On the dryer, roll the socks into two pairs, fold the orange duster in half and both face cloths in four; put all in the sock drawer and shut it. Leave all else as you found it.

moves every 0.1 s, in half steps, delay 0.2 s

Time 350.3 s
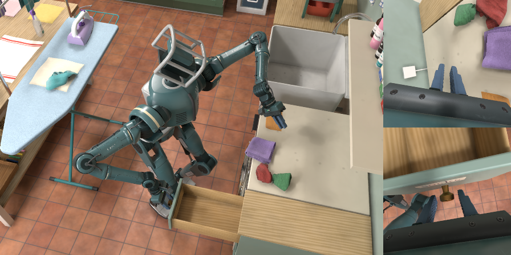C552 R473924461543590491480500402046e385835465 L609854527554567449452574547014e583807630

R489454493499474510500
R488444481499470512500
R487438473499468512500e484492520
R487440473501466510500
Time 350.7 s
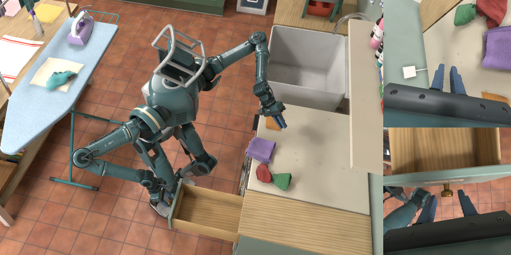C552 R471915460539592497495499400046e381831469 L609854527554567449452574547014e583807630

R491446479501470506500
R505456487501488494500
R521464491502506482500
R537470492501516476500
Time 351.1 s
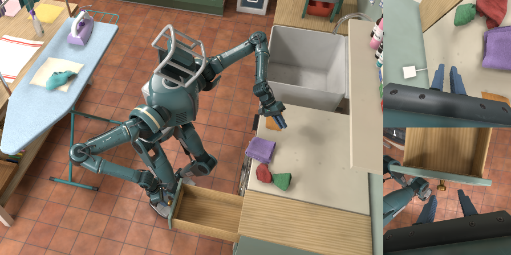C552 R469902455534594505517499401046e379830472 L609854527554567449452574547014e583807630

R549472488503520471500
R557478487503520471500
R561486487503520471500
R563494487501516476500
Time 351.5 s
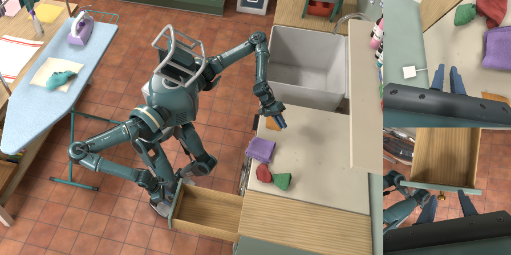C552 R477895453551586502505499400046e379831473 L609854527554567449452574547014e583807630

R565500488499512478500e526516461
R570506492498508480500
R576512493498508482500
R584520496498510482500
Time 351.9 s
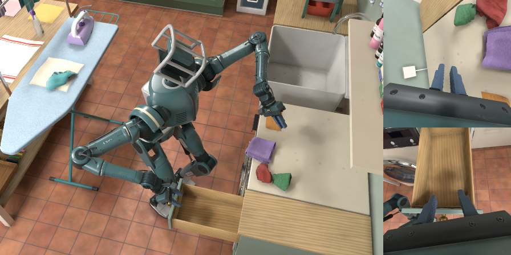C552 R491895450565576496494500400046e385834465 L609854527554567449452574547014e583807630

R588524498498510482500
R587528500500508482500
R579530501500506484500
R563526501499506488500
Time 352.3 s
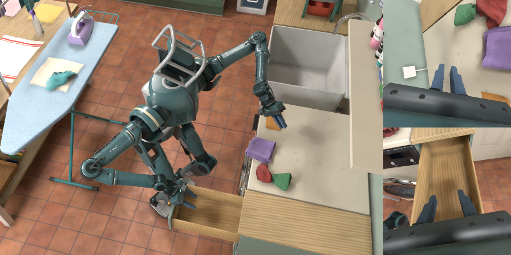C552 R509899450574567490487499401046e400837450 L609854527554567449452574547014e583807630

R544518501499504492500
R522508499
hold
hold
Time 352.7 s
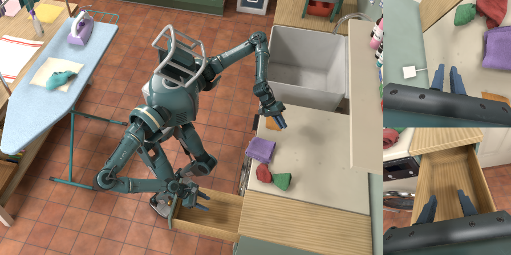C552 R521904450578561488484500401046e411839444 L609854527554567449452574547014e583807630

R500494504496496498500
R503486510492492497500
R504478518487484495500
R507474523483478494500
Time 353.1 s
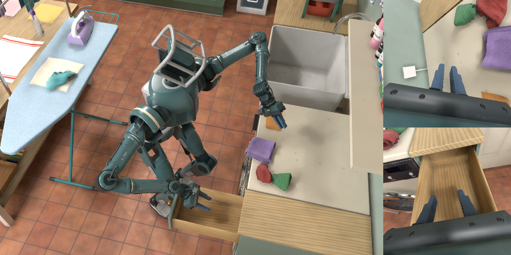C552 R522903450579560488486498401046e410839444 L609854527554567449452574547014e583807630

R507472527479476492500
R507472529477474493500
R508474533479472492500
R510478533479472492500
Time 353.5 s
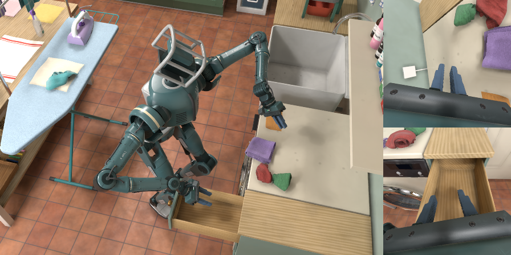C552 R523898456583555493501485401046e409839445 L609854527554567449452574547014e583807630

R510480535479474492500
R510484537477474491500
R511486539477472491500
R509488539479472492500
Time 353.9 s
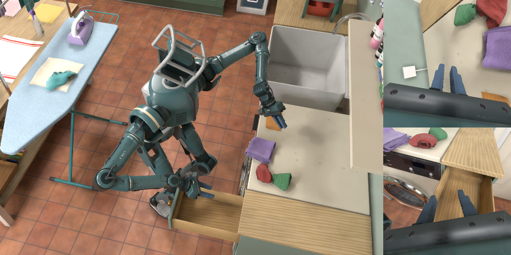C552 R525893463587550501519469407046e409840445 L609854527554567449452574547014e583807630

R511488539479472492500
R509492539477472493500
R509494539477472491500
R511494541479472490500e513512494
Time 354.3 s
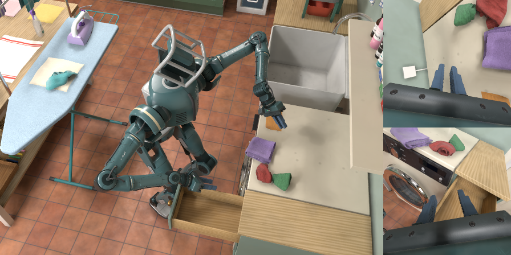C552 R527891471588546512535453419046e411840444 L609854527554567449452574547014e583807630

R511496543479474492500e517516494
R509498543479474492500e519510492
R509498543477472493500e523508491
R509500543477472493500
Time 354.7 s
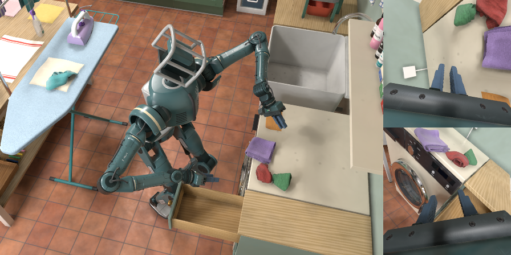C552 R529889480587543522547438437046e414843443 L609854527554567449452574547014e583807630

R509504545477472493500
R512508547477472491500
R514514547479474492500e535520490
R512520549479474492500e539524491
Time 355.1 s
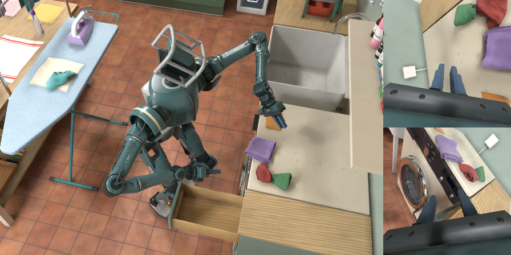C552 R531890490584543533554426459046e421844440 L609854527554567449452574547014e583807630

R514522549477472493500e545524493
R514524551477472493500
R514528553479474492500
R514534553479474492500e552534500
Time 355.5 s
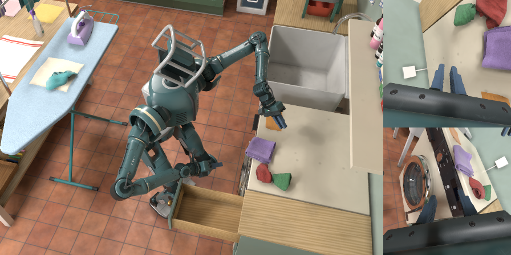C552 R534894500579544542555418483046e431849439 L609854527554567449452574547014e583807630

R516536554477472491500e553540504
R516538554477472493500e553542508
R517544556479474492500e556542512
R519550556481476492500e556546516
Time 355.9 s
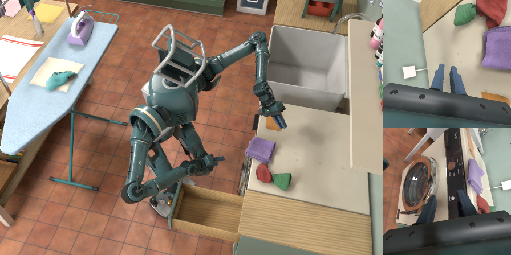C552 R538901512573547550551414508046e442857439 L609854527554567449452574547014e583807630

R519558556481478494500e553554522
R516560552483480494500e546558531
R513552543487484495500e535544526
R510540531492490497500e526528519
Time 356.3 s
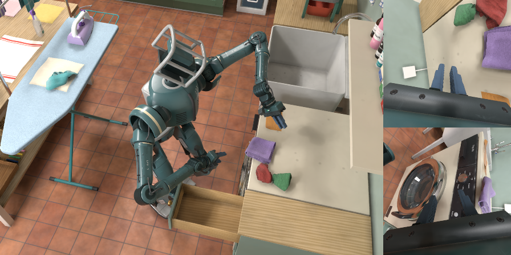C552 R542913524566552555544415528046e453869444 L609854527554567449452574547014e583807630

R506522515e515514510
R500506504498498500500e504504504
hold
hold
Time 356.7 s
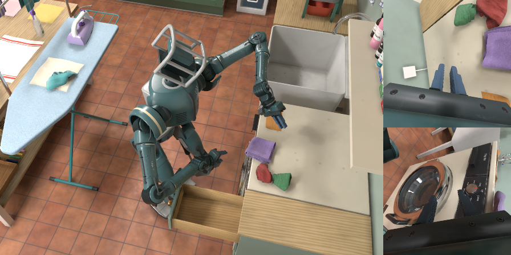C552 R543920530563553556540415535046e457872447 L609854527554567449452574547014e583807630

R500500500
R500504504500502502500
R499516512501502508500e517504504
R499532524502504518500e537502508
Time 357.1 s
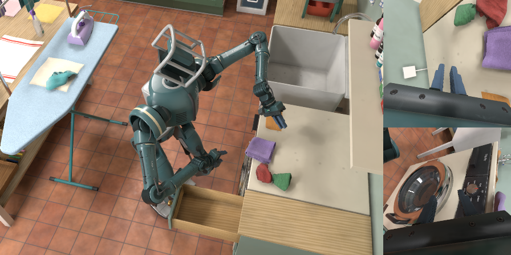C552 R543920530563554556540416536046e457873447 L609854527554567449452574547014e583807630

R498546534503506526500e552504516
R495560543500508532500e563508525
R493570547496510535500e576506531
R491578547492514537500e587502540
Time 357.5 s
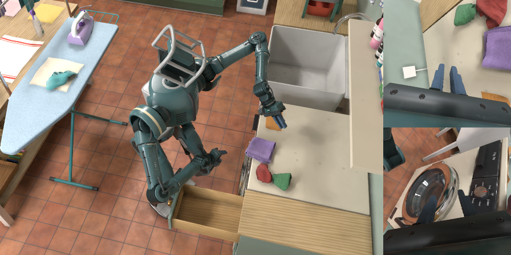C552 R543927536557561555553422533046e467874450 L609854527554567449452574546014e583807630

R491580541486518536500e590498548
R492576533482522532500e591494556
R498570520479524527500e590488560
R503560510476526519500e584482563
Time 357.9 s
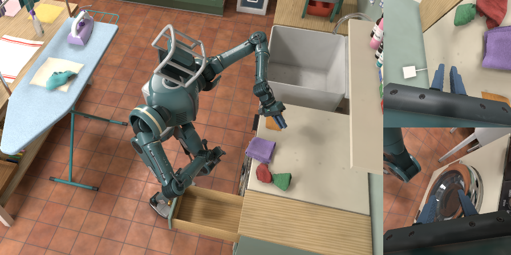C552 R541944545544578544575441531046e486874461 L609854527554567449452574547014e583807630

R510548503475526509500e574482566
R518536498476526503500e564480563
R521526493480522498500e551482556
R521514491483518494500e538484546
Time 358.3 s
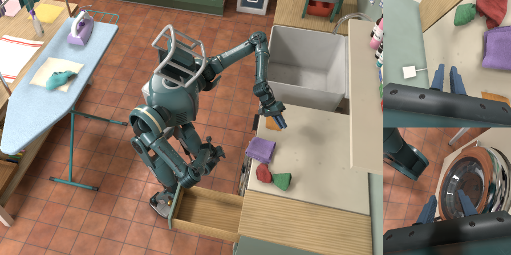C552 R543956547541589521586454524046e502871474 L609854527554567449452574547014e583807630

R515508494489512493500e526488533
R510502497494508497500e516492520
R506500497e507496507
Re502498502
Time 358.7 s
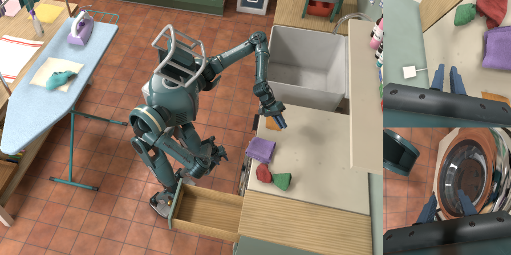C552 R547959546546588507586453519046e508868482 L609854527554567449452574547014e583807630

hold
hold
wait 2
R500486500500502496512 L506500515500498502500
R500470498499502494500 L512500535502494504500
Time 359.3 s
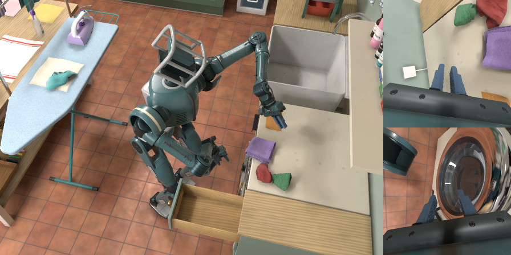C552 R547959546546588506587454518046e508868482 L609854527554567449452574547014e583807630

R502452496501504490500 L519500560503490506500
R504438496501506488500 L525500576505488505500
R503428494500508486500 L533500589505486507500
R503422492500508486500e504466481 L535500595505486509500
